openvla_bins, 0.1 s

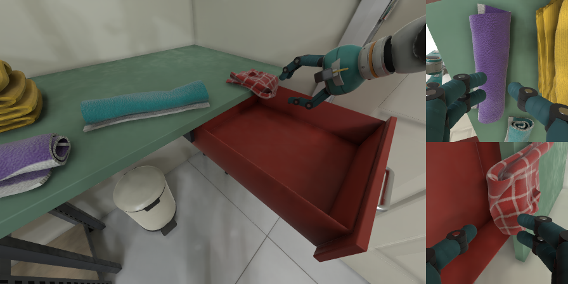R 209 -146 388, -41 -5 91, -32 -93 -20, 48, tips 0 -33 146, 12 32 147, -12 32 147. L -365 -26 86, -5 64 76, -45 -70 56, 25, tips 0 22 145, 12 -20 146, -12 -20 147. Base. Head -18 45. Camera 1040, 0 -71 -71

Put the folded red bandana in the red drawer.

128 128 128 129 128 128 96 128 128 128 128 128 128 128 128 128 128 128 128 128 128 128 49 128 128 128 128 128 128 128 128 128 128 128 128 128 128
